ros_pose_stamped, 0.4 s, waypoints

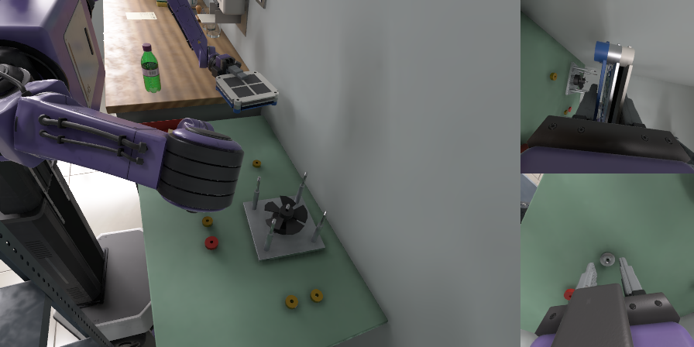R 336 -120 48, 0 0 -100, 51 86 0, 44. L 529 210 203, 44 -90 -1, 1 0 100, 36. Base. Camera 288 -655 696, 27 64 -71, 96 -27 13
right_pose: {position: {x: 0.3357, y: -0.1200, z: 0.0478}, orientation: {x: 0.263, y: 0.965, z: 0.001, w: 0.002}}
right_gripper: {position: 0.0438}
left_pose: {position: {x: 0.5290, y: 0.2097, z: 0.2030}, orientation: {x: 0.691, y: 0.162, z: 0.158, w: 0.687}}
left_gripper: {position: 0.0357}
base: {forward: 0.0000, left: 0.0000, turn_left: 0.000}

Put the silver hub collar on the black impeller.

right_pose: {position: {x: 0.3367, y: -0.1198, z: 0.0126}, orientation: {x: 0.263, y: 0.965, z: 0.000, w: 0.001}}
left_pose: {position: {x: 0.5287, y: 0.2096, z: 0.2039}, orientation: {x: 0.689, y: 0.162, z: 0.158, w: 0.688}}
left_gripper: {position: 0.0000}
